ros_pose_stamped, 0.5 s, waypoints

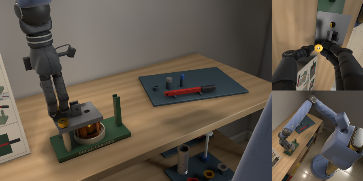R 583 392 123, 0 0 -100, -100 -7 0, 20, tips 0 -22 177, 15 21 178, -15 20 178. Camera -75 464 481, 79 -40 -46, -47 -88 -4
pose: {position: {x: 0.5829, y: 0.3924, z: 0.1235}, orientation: {x: 0.731, y: -0.682, z: 0.001, w: 0.001}}
gripper: {position: 0.0198}
thumb: {thumb_x: 0.0000, thumb_y: -0.0216, thumb_z: 0.1765}
index: {index_x: 0.0152, index_y: 0.0213, index_z: 0.1784}
middle: {middle_x: -0.0152, middle_y: 0.0199, middle_z: 0.1783}

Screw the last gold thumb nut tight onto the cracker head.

pose: {position: {x: 0.5836, y: 0.3899, z: 0.1235}, orientation: {x: 0.422, y: -0.907, z: 0.002, w: 0.001}}
gripper: {position: 0.0000}
thumb: {thumb_x: 0.0000, thumb_y: 0.0028, thumb_z: 0.1651}
index: {index_x: 0.0152, index_y: 0.0018, index_z: 0.1710}
middle: {middle_x: -0.0152, middle_y: 0.0019, middle_z: 0.1709}
